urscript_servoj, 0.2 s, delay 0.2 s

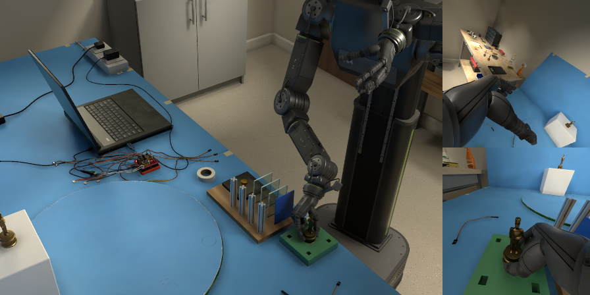R joints 27 2 -62 72 -18 -54 111, 533 95 36, 26 51 -82, 89 -45 1, 18, tips 13 16 104, 14 56 105, 6 38 53, -9 36 47, -18 35 43. L joints -38 128 66 135 55 -72 172, 502 131 572, 71 -61 -36, -61 -78 12, 81, tips 13 10 103, 18 -89 104, 3 -89 105, -11 -90 102, -24 -88 86. Torso joints 782. Base. Camera 1505 604 1142, -61 -53 -59, -65 76 0
servoj([0.4772, 0.0264, -1.0755, 1.2541, -0.3121, -0.9455, 1.9300]) # right
rq_move(197) # right
set_thumb([0.013, 0.016, 0.104]) # right
set_index([0.014, 0.056, 0.105]) # right
set_middle([0.006, 0.038, 0.053]) # right
set_ring([-0.009, 0.036, 0.047]) # right
set_little([-0.018, 0.035, 0.043]) # right
servoj([-0.6568, 2.2334, 1.1574, 2.3488, 0.9645, -1.2524, 3.0084]) # left
rq_move(0) # left
set_thumb([0.013, 0.010, 0.103]) # left
set_index([0.018, -0.089, 0.104]) # left
set_middle([0.003, -0.089, 0.105]) # left
set_ring([-0.011, -0.090, 0.102]) # left
set_little([-0.024, -0.088, 0.086]) # left
set_torso([0.782])
set_base([0.000, 0.000, 0.0000])

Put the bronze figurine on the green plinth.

servoj([0.4769, 0.0238, -1.0764, 1.2491, -0.3180, -0.9440, 1.9334]) # right
rq_move(188) # right
set_thumb([0.014, 0.013, 0.104]) # right
set_index([0.013, 0.058, 0.106]) # right
set_ring([-0.009, 0.035, 0.047]) # right
set_little([-0.018, 0.034, 0.043]) # right
set_base([0.000, 0.000, 0.0001])
